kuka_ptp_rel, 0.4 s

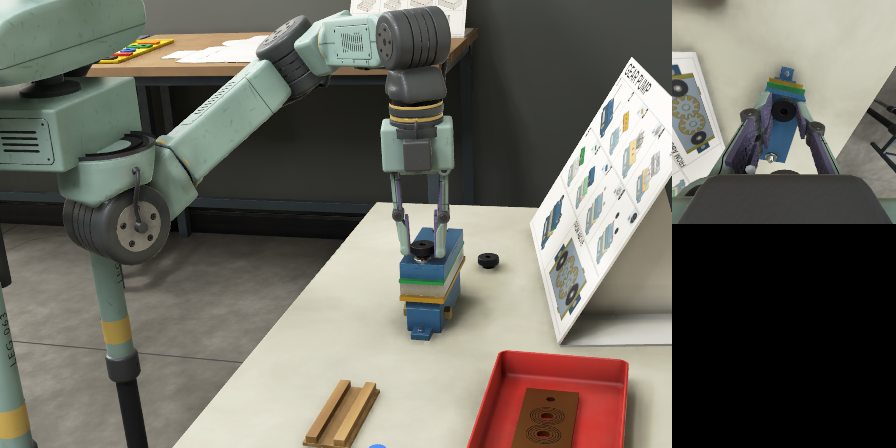R joints -62 116 72 107 60 98 -154, 649 7 982, 0 0 -100, -98 -22 0, 29. Torso joints 574. Base. Camera 920 -1076 1406, -31 89 -34, 95 31 -7

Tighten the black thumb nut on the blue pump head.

PTP_REL {A1 0.03, A2 -0.09, A3 -0.02, A4 0.00, A5 0.03, A6 0.09, A7 0.40}
GRIP(19.5)
